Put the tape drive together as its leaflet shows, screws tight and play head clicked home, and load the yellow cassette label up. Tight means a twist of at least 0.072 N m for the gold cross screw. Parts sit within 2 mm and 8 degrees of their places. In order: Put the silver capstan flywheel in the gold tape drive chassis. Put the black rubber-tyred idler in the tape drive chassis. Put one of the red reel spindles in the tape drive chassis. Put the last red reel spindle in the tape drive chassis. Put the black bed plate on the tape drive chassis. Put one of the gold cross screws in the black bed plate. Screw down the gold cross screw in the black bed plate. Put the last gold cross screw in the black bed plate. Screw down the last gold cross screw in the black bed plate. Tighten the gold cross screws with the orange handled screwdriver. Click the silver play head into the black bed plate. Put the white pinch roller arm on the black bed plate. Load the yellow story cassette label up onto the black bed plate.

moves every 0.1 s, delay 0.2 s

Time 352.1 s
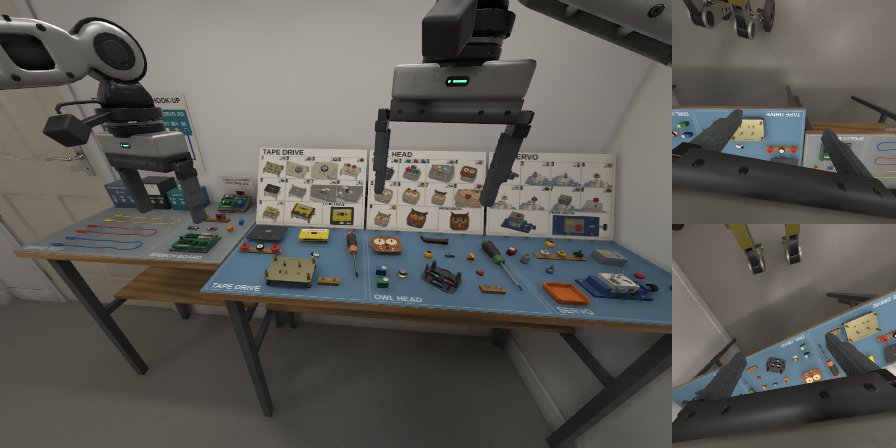C530 R531529314500600500405500531110e582506274 L434546334500600500405500530110e393502275

hold
B501500498
B505500492
B511500483
B517500474
B522499466
R501500500 L501500501 B526499458
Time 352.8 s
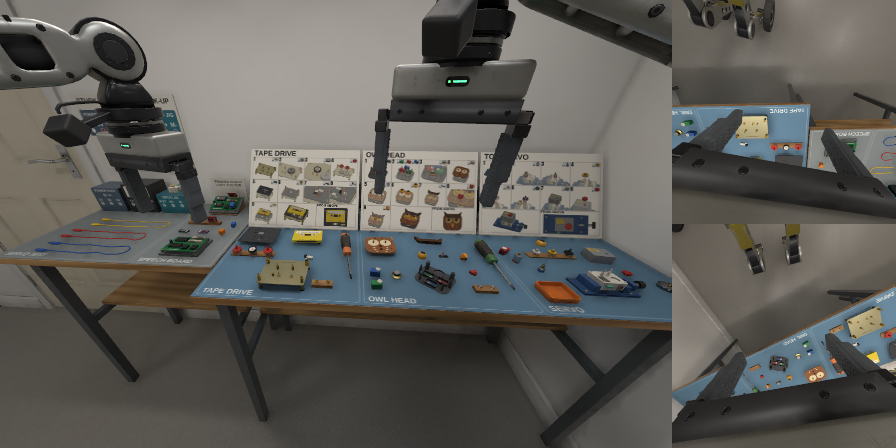C530 R531529314500600500405500531110e583506275 L434546334500600500405500531110e393502275

B531499451
B535498444
R501501501 L501500501 B539497439
B542497433
B545497429
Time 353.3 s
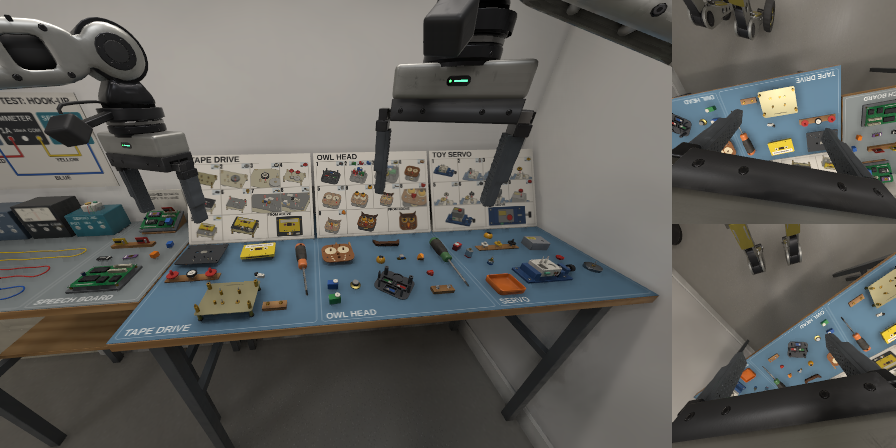C530 R531529314500600500405500531110e583506274 L434546334500600500405500531110e394501275

B547497425
B549497422
L501500500 B550496419
B551496418
B551496419
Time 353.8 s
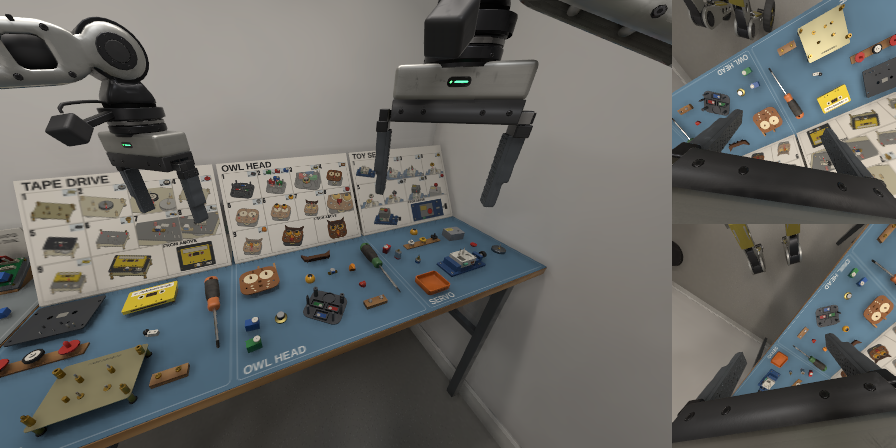C530 R532529314500600500405500531110e583506274 L434546334500600500405500531110e394501275

B551496420
B550496421
B548497423
B546497426
B543497431
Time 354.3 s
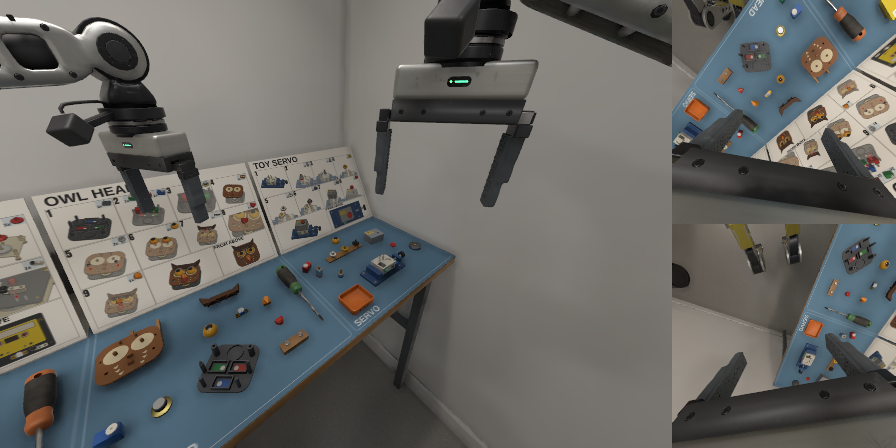C530 R532529314500600500405500531110e583506274 L434546334500600500405500530110e394501275

B540498436
B537498441
B533498448
B528499455
L499500499 B523499462
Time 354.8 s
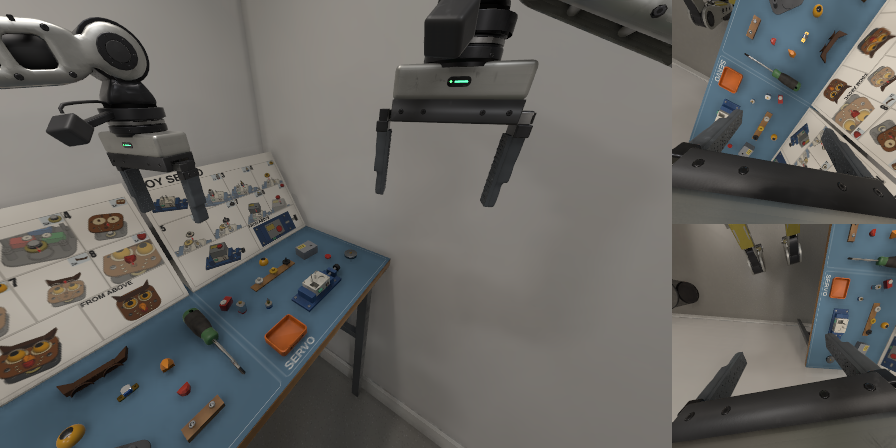C530 R532529314500600500405500531110e583506274 L434546334500600500405500530110e394501275

B519500470
B514500479
R499500500 B508500487
R498499499 L499499498
R499499499 L499499498
